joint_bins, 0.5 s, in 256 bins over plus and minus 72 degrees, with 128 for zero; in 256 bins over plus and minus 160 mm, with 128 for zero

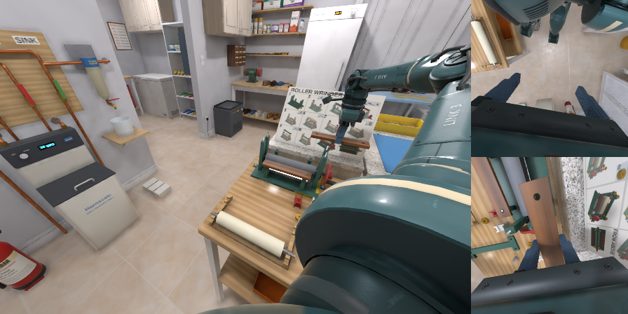R joints -3 119 -33 59 -46 78 -66, 278 -721 220, 0 0 -100, 37 -93 0, 39. L joints 153 38 -101 113 -34 98 -106, 260 124 418, 0 0 -100, 0 100 0, 110. Torso joints 384. Base. Head -39 34. Camera 98 -55 510, 64 -51 -57, -62 -78 0

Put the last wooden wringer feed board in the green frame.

66 135 180 103 140 133 136 68 128 128 128 128 128 128 128 255 128 128 128 128 128 128
